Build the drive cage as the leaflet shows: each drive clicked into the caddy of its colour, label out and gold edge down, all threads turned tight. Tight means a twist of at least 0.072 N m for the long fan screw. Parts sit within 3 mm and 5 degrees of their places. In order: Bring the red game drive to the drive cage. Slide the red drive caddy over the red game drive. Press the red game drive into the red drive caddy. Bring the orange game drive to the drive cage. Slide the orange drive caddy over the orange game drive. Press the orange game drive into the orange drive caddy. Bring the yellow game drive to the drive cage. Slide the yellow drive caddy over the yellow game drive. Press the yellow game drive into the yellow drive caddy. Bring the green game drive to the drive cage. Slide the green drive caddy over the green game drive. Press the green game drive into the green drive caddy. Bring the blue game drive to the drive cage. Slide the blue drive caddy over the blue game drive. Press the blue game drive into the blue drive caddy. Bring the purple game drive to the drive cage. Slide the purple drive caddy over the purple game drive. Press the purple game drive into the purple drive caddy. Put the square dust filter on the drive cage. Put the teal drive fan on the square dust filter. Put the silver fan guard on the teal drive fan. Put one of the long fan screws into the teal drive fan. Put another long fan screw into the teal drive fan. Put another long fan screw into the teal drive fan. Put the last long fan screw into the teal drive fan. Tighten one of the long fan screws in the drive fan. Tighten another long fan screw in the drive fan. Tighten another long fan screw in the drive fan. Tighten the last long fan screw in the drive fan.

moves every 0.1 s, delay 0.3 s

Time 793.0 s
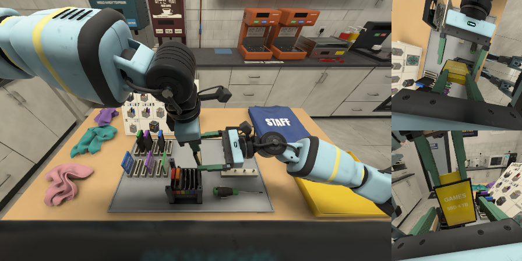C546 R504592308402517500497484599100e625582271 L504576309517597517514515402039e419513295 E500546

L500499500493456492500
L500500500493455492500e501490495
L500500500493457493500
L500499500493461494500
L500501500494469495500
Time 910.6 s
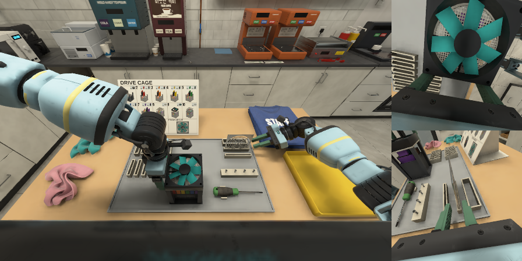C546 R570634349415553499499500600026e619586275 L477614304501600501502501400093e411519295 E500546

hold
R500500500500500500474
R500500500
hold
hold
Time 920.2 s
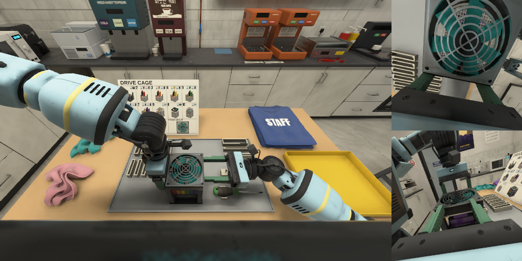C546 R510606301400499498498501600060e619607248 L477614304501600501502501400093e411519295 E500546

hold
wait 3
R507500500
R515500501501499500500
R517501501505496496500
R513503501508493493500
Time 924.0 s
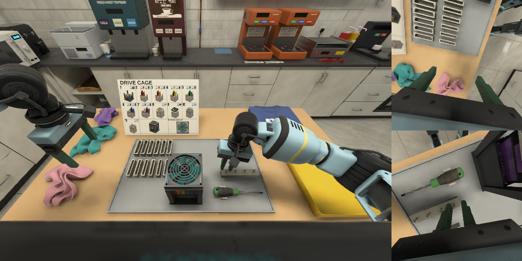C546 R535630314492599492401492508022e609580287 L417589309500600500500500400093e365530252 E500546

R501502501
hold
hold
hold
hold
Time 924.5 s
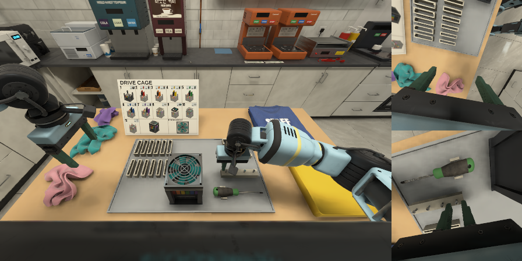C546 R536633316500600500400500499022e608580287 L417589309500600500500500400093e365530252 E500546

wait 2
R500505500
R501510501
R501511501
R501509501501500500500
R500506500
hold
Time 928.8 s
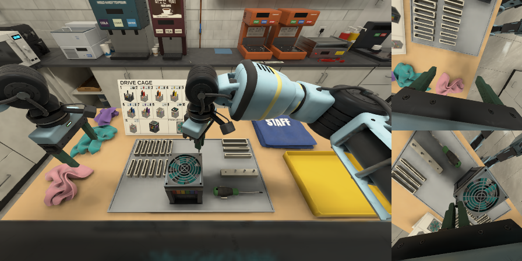C546 R507594316500600500451500413008e583548305 L416589309500600500500500400093e365530252 E500546

hold
R500502500
R500505500
R500505500
R500504500
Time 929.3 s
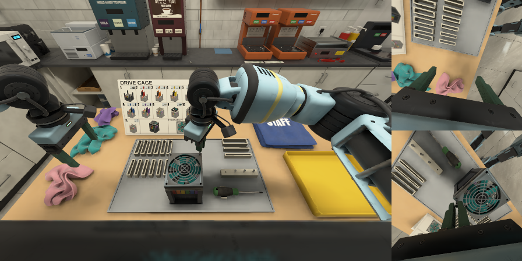C546 R508595315500600500451500413008e583549304 L416589309500600500500500400093e365530252 E500546

R500503500
hold
hold
hold
R500502500500497500500
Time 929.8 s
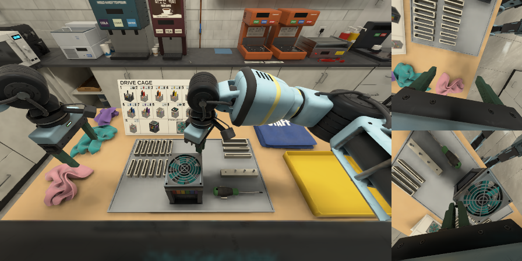C546 R508597315500600500451500413008e584550304 L416589309500600500500500400093e365530252 E500546

R500505500500493500500
R500509500500489500500
R500511500500486500500
R501510500500487500500
R501507500500491500500
R500507500
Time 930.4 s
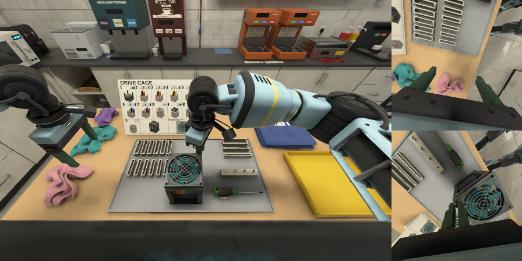C546 R508601315500600500467500405008e584552304 L416589309500600500500500400093e365530252 E500546

R500507500500499500500
hold
R500501500
hold
hold
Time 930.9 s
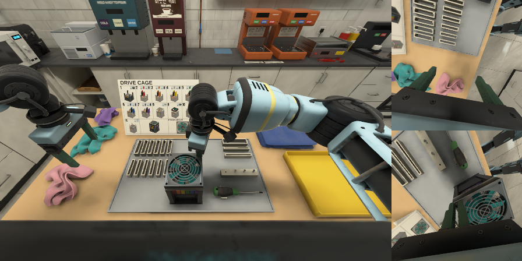C546 R508604315500600500473500404008e584553304 L416589309500600500500500400093e365530252 E500546

R500501500500523500500
R500501500500547500500
R500501500500556500500
R500501501500556500500
R500501501499556500500
R501501501499557500500
R501501501500557500500
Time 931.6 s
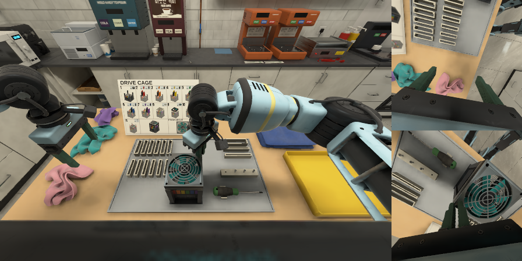C546 R508604315500600500419500441008e584554304 L416589309500600500500500400093e365530252 E500546

R501501501500557500500
R501501501500557500500
R501501501500556500500
R501501501500556500500
R502501501500557500500
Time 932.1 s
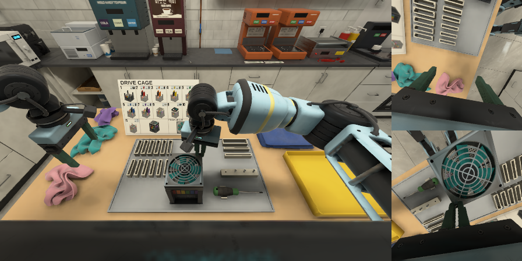C546 R507604315500600500409500542008e583557304 L416589309500600500500500400093e365530252 E500546

R502501501500557500500
R502501500500557500500
R502501500499557500500
R502501500499558500500
R502501500499559499500
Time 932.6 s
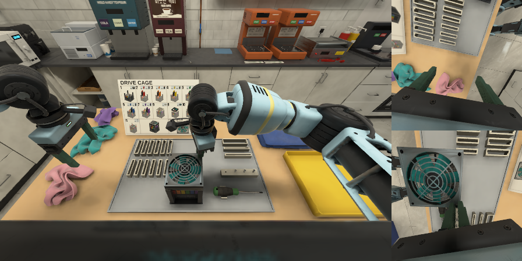C546 R507604315499600500493500600008e583559304 L416589309500600500500500400093e365530252 E500546

R502501500499559499500
R502501499499559499500
R502501499500560500500
R501501499499560500500
R501501499499559500500
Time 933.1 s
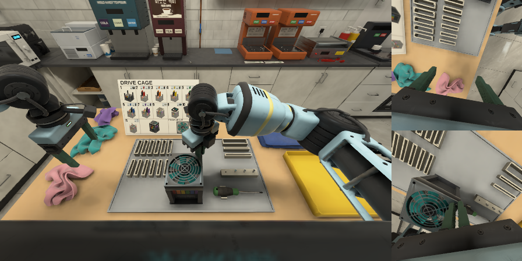C546 R507604315500600500591500541008e583562303 L416589309500600500500500400093e365530252 E500546

R501501499499559500500
R501501499499559500500
R501501499499559500500
R501501499499559500500
R500501499499550500500
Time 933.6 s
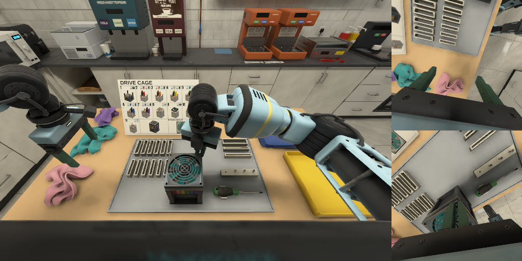C546 R508604315500600500583500445008e582566302 L416589309500600500500500400093e365530252 E500546

R500501500499527500500
R500501500500508500500
hold
hold
R500501500500501500510
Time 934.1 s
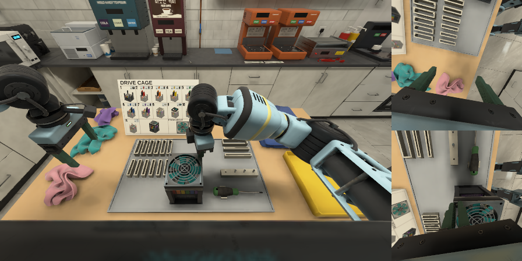C546 R508604315500600500519500402008e581569302 L416589309500600500500500400093e365530252 E500546

R500501500500500500509
hold
hold
R500497500500492500500e501493502
R500492500500471499500e506471506
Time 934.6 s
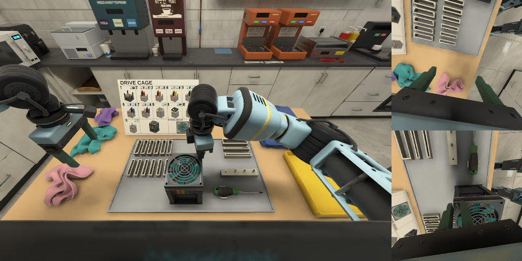C546 R508605315500600500519500402017e581569302 L416589309500600500500500400093e365530252 E500546

R503489500500453499500e510456506
R509488500500448500500e513466502
R515490500500447500500e517484498
R523493501500446500500e522493495
R529494502500446500500
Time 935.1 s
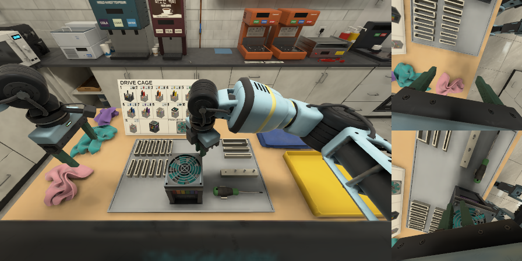C546 R509600315500600500571500430017e585555304 L416589310500600500500500400093e365530252 E500546

R534499501500447500500
R535503501500449500500
R534506501500450500500
R532509502500451499500
R529513502501450499500
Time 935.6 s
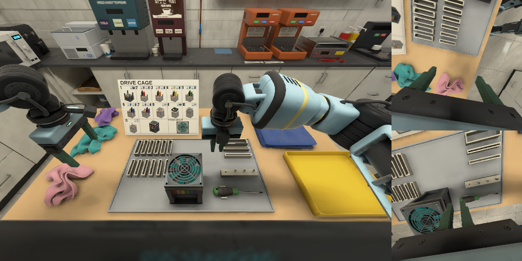C546 R525599316500600500597500523017e600553299 L416589310500600500500500400093e365530252 E500546

R525517501500449500500
R521524501500448500500
R517529501501447500500e514507490
R513532501500446499500
R510532501500446499500
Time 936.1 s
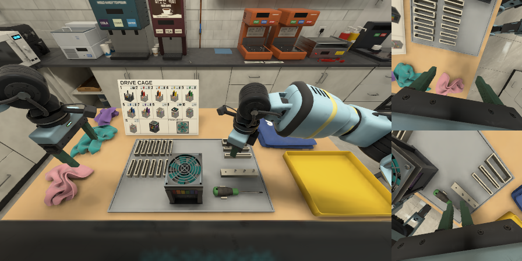C546 R541609317500600500527500596017e613557291 L416589310500600500500500400093e365530252 E500546

R507530501501447500500
R505528500501448500500
R503524500500448500500
R502520500500447500500
R502514501501447500500
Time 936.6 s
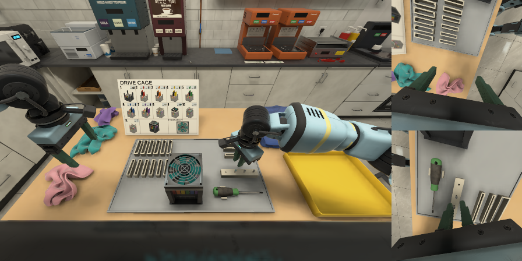C546 R546624317500600500439500580017e617562288 L416589309500600500500500400093e365530252 E500546

R502510501501448499500
R501506500500464499500
hold
R500500500500498500500
hold
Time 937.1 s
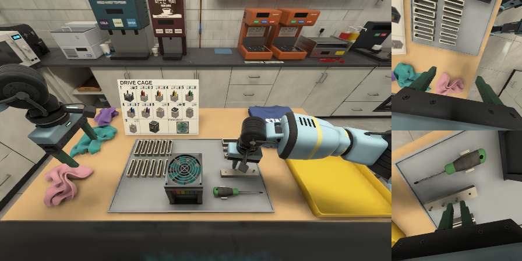C546 R547632317500600500400500501017e617563288 L416589309500600500500500400093e365530252 E500546

R500500500
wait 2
R500507500
R500513500
R500514500
R500511499500500501500
R500507499
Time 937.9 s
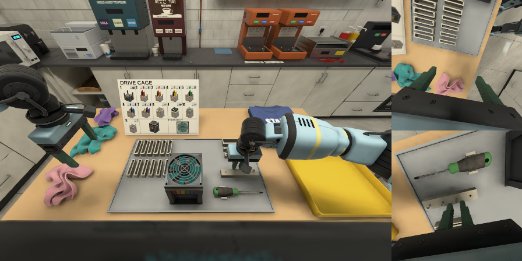C546 R547634317500600500400500499017e616564288 L416589309500600500500500400093e365530252 E500546

hold
hold
R500500500500500500483
hold
hold
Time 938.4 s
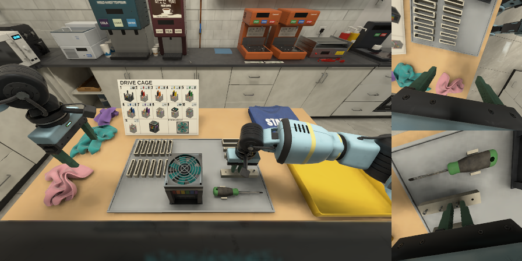C546 R547638316499600500400499499017e616566287 L416589309500600500500500400093e365530252 E500546

hold
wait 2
R500490500500493500500
R500477500500486500500
R499459500500484500500
R500446499500484499500
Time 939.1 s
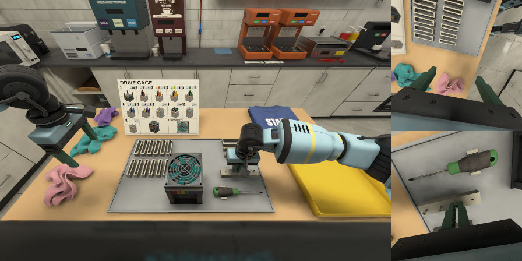C546 R547637316499600500400499498008e617565287 L416589309500600500500500400093e365530252 E500546

R500438499500484499500
R497437498499484499500
R490444495499485500500e494470507
R481454492500485500500
R469467487500484499500
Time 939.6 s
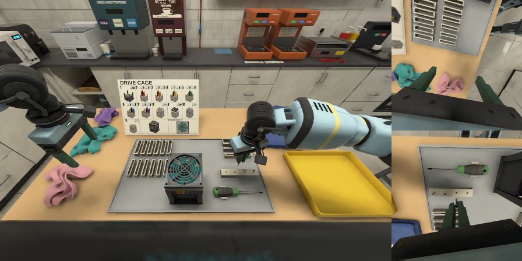C546 R547610317500600500405500468008e618551288 L416589309500600500500500400093e365530252 E500546

R457479482500484500500
R447490478500484500500
R442497475500484500500
R439500474499485500500e443496520
R439500474499485500500e440495516
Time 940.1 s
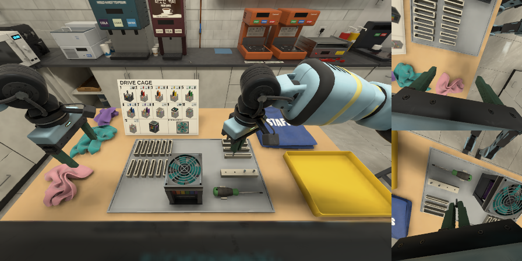C546 R530591309500600500419500441008e603542298 L416589309500600500500500400093e365530252 E500546

R439500474500484500500
R441502475500484501500
R449501479500484501500
R459502483500484501500
R476506490500485501500
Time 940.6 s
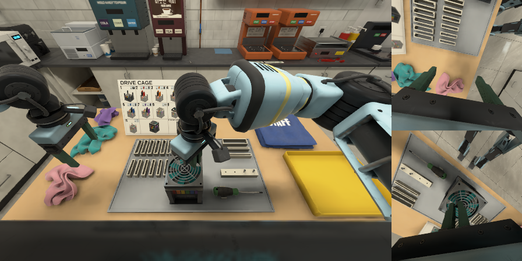C546 R497591295501600500441500419008e569541306 L416589309500600500501500400093e365530252 E500546

R491509496500486501500
R498506499500491500500
R500502500
hold
hold
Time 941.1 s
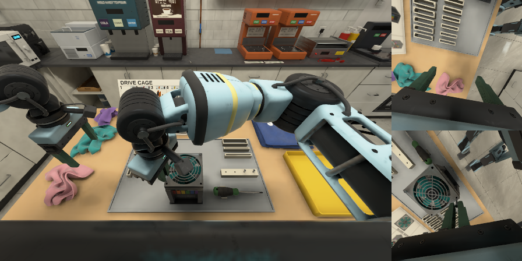C546 R481593288500600499466500406008e556542305 L416589309500600500500500400093e365530252 E500546

hold
hold
hold
R500504500
R500507501
R500508501
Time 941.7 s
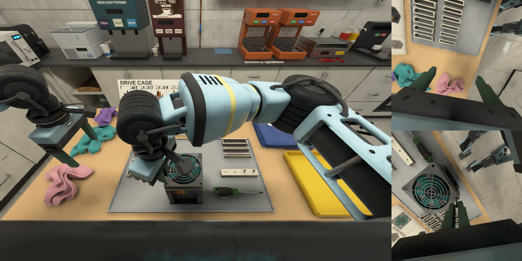C546 R481593289500600500466500406008e556542305 L416589309500600500500500400093e365530252 E500546

R500507500
R500504500
hold
hold
R500502500500497500500
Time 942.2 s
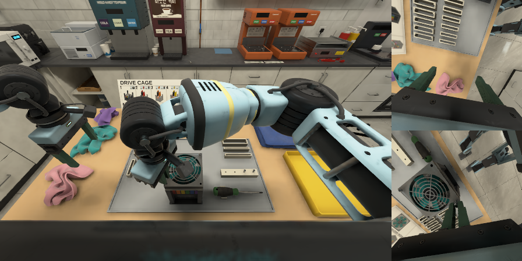C546 R482597289501600500466500406008e557544305 L416589309500600500500500400093e365530252 E500546

R500504500500494500500
R500506500500491500500
R500508500500487500500
R500509500500486500500
R500508500501487500500
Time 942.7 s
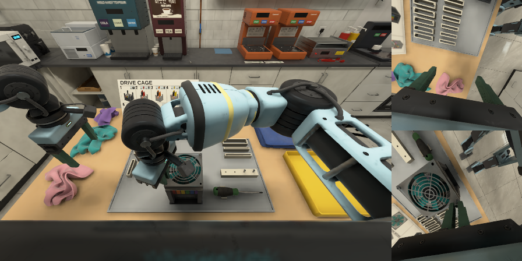C546 R481598289500600500475500403008e557545305 L416589309500600500500500400093e365530252 E500546

R500506500501491500500
R500505500500495500500
R500506500500497501500
R500506500
R500503500500500500500
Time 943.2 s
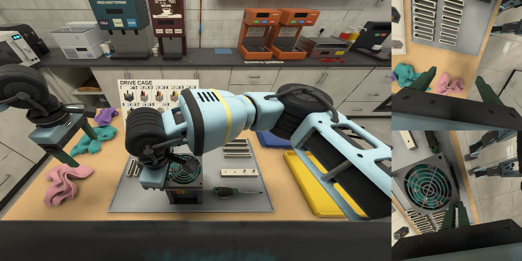C546 R481602289501600500494500400008e556547305 L416589309500600500500500400093e365530252 E500546

hold
hold
R500501501500525500500
R500501501500549500500
R500501501500557500500
R500501501500558500500
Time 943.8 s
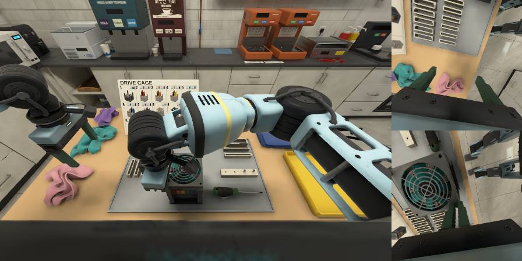C546 R481604289500600500491500400008e557548306 L416589309500600500501500400093e365530252 E500546

R500501501500558500500
R500501501500558500500
R500501501500559501500
R500501501500559501500
R500501501500558500500
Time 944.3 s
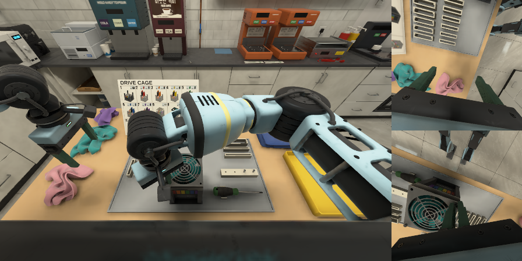C546 R481604289500600500408500461008e556549305 L416589309500600500500500400093e365530252 E500546

R501501501500558500500
R501501501500558500500
R501501501500558500500
R501501501500558500500
R501501501500558500500
